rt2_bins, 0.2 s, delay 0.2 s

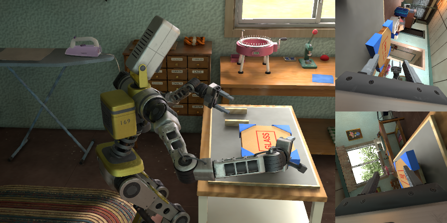R 406 -573 185, 84 48 -26, -22 -13 -97, 66. L 426 -143 184, 41 -88 -26, 10 -23 97, 66. Base. Camera -549 -1499 975, 39 81 -44, 89 -45 -3

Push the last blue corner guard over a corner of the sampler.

1 128 128 128 128 128 128 101 128 128 128 128 128 128 103 128 128 128
